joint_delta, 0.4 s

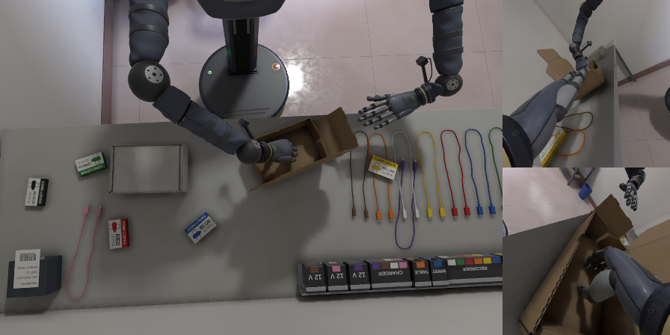R joints 90 7 -122 69 -35 35 101, 540 82 817, 12 6 -99, -27 96 3, 40, tips 16 26 123, 20 84 125, 4 77 125, -12 78 122, -28 81 110. L joints 33 79 -54 75 157 -73 -108, 438 418 866, 13 -47 -87, -24 84 -49, 28, tips 56 -104 74, 26 -143 97, 4 -150 106, -18 -145 98, -40 -123 85. Torso joints 664. Base. Camera 712 -42 1778, -14 2 -99, 10 100 1

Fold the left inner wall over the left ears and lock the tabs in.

R502499499501499498503509t499484502i501486500m500501500r500500500l500500500 L501500500500500500501499i500500500m500497496l500500500 B500500500
